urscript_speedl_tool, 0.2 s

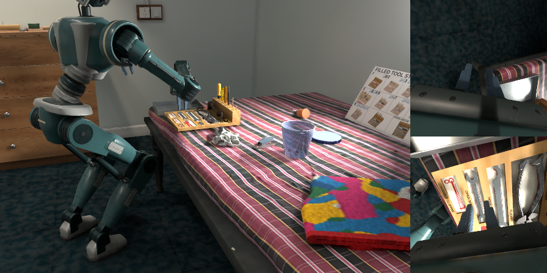R -116 511 1826, 0 100 0, 95 0 32, 22. L -447 393 2175, 23 94 26, 97 -22 -7, 28. Base. Camera 575, 0 34 94, 100 0 0

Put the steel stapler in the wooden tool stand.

speedl(in_tool([-0.086, 0.047, -0.057, 0.07, -0.04, 0.86]), a=5) # right
rq_move(203) # right
speedl(in_tool([0.000, 0.000, 0.000, 0.00, 0.00, 0.00]), a=5) # left
rq_move(189) # left
set_base([0.000, 0.000, 0.00])
